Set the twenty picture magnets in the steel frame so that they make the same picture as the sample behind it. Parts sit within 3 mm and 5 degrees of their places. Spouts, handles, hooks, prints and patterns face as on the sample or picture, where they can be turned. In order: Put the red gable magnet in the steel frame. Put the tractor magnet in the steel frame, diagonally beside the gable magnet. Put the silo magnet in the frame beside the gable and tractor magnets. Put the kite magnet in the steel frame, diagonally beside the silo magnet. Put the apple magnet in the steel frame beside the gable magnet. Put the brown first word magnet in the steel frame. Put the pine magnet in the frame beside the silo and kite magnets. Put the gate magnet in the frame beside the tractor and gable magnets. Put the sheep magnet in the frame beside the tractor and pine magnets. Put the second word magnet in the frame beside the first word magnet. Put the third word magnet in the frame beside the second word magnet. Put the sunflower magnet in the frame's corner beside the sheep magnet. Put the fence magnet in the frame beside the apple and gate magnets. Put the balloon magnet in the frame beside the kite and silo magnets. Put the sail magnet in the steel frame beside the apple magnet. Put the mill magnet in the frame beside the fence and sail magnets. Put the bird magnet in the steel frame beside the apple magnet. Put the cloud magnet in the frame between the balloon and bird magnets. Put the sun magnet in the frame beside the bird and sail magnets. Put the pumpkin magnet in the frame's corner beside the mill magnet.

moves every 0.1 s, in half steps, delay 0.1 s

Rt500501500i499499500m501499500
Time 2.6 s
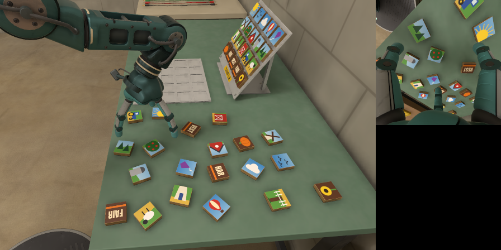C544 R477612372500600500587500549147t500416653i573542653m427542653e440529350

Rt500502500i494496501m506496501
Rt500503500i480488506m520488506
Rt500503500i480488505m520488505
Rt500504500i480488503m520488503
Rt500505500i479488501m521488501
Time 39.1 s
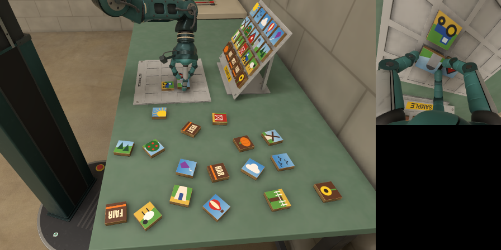C544 R500630455494599512492487599041t500448654i515509651m485509651e451548429

Rt500504500
hold
R500502500
hold
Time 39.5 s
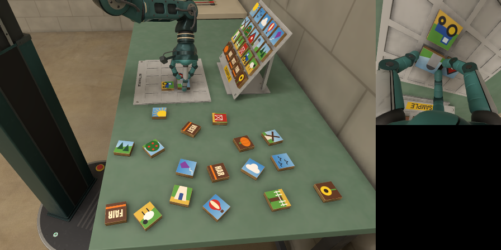C544 R500630455494599512492488599041t500448654i515509651m485509651e451548429

Rt500494500
hold
Rt500494500
Rt500494500
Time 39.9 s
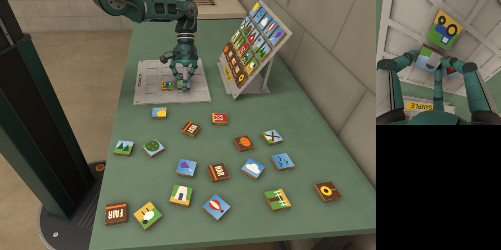C544 R500630455494599512492488599044t500443654i515509651m485508651e451548429

Rt500494500
Rt500494499
Rt500494499
Rt500494499
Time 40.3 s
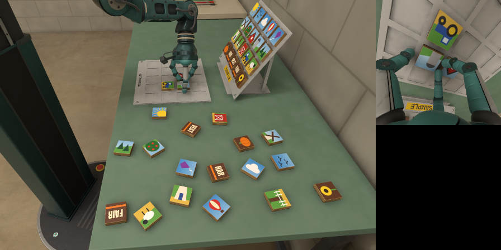C544 R500630455494599512492487599048t500437653i515509651m485508651e451548429

Rt500497500
Rt500500499
Rt500502500
Rt500502500
hold
Rt500501500
R501492502
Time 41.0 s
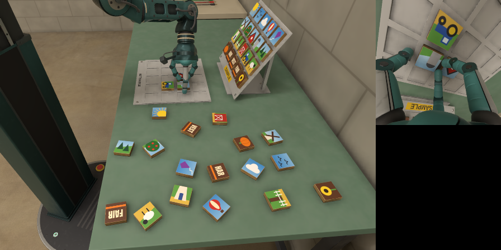C544 R500630455494599512492487599049t500435653i515509651m485508651e451548429

R499484504
R500476500
R500470487
R501470464498502501500
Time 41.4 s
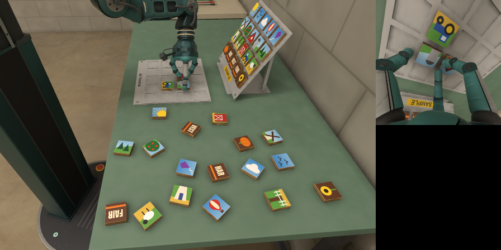C544 R500626455494599512492487599049t500435653i515508651m485508651e450549428

R503478436496504499500
R506488410496506499500
R506496391496510499500
R508500382494512500500
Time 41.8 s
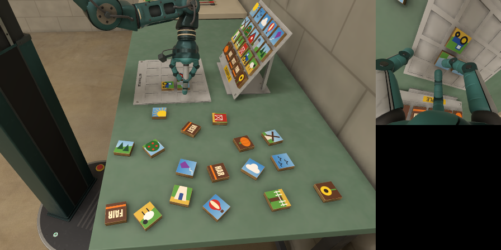C544 R501622439495599510496490599049t500435653i515508651m485508651e446554421

R506502379492512500500
R506500379493512498500
R506500379493514498500
R506500379493516498500
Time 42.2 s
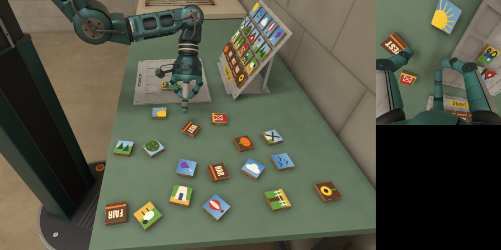C544 R502622412496600506505494600049t500435653i515508651m485508651e442559409

R506500377491516499500
R506502379491514499500
R507504381493512498500
R507508381493512498500
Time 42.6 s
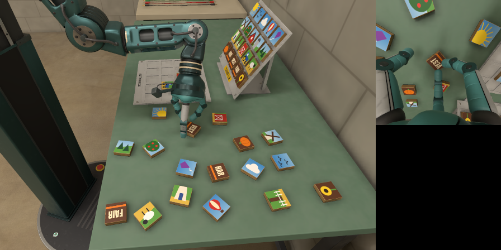C544 R504623385498600502517499599049t500435653i515508651m485508651e442560400

R505514388493510498500
R506516406493508498500
R505516427496506499500
R503514457497504499500
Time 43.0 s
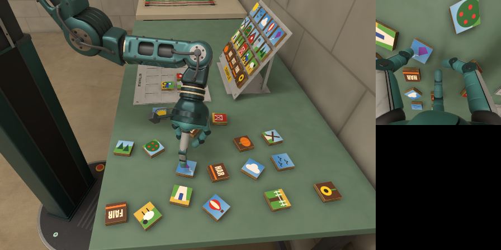C544 R505626362499600498524502597049t500435653i515508651m485508651e445558392

R502510480497502499500
hold
R500502500
hold
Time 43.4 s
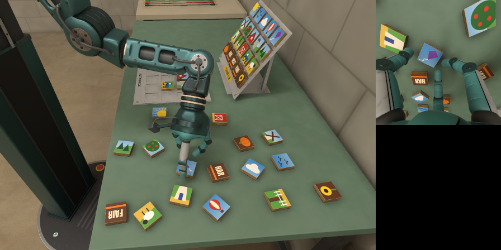C544 R505627357499600497525503597049t500435653i515508651m485508651e447557390

hold
R500514500
R501528502
R501528502
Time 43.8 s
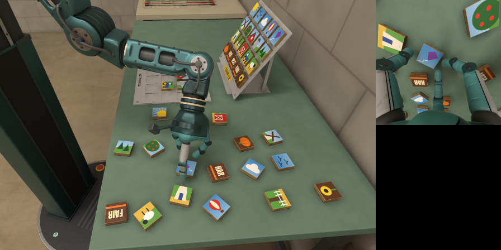C544 R505630357499600497525503597049t500435653i515508651m485508651e447557390

R500522500
hold
hold
R500500500
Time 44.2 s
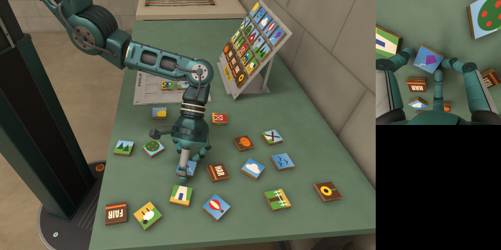C544 R505634357499600497525503597049t500435653i515508651m485508651e449556389

hold
Rt500507501
hold
Rt500507501
Rt500507500
